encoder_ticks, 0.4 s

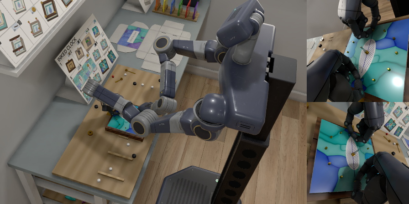R joints 3 70 -111 101 40 -101 136, 377 -8 54, 0 0 -100, 88 -48 0, 0, tips 18 38 106, 19 53 108, 6 45 63, -10 43 56, -22 42 51. L joints -13 59 -13 28 43 -104 -117, 513 -7 53, 0 0 -100, 76 66 1, 0, tips 17 -38 107, 19 -52 108, 7 -45 63, -10 -43 56, -22 -42 51. Torso joints 609. Base. Camera 95 982 1330, 16 -65 -74, -95 -30 6
2077,2849,780,3199,2499,902,3595,0,18,38,106,19,53,108,6,45,63,-10,43,56,-22,42,51,1898,2723,1902,2366,2541,860,720,0,17,-38,107,19,-52,108,7,-45,63,-10,-43,56,-22,-42,51,609,0,0,2048

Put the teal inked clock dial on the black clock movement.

2081,2847,776,3201,2497,904,3596,0,20,51,99,22,38,97,6,45,62,-10,43,56,-21,41,50,1897,2723,1902,2364,2541,862,719,0,19,-52,97,22,-39,99,7,-45,63,-10,-44,56,-21,-42,51,609,0,0,2048
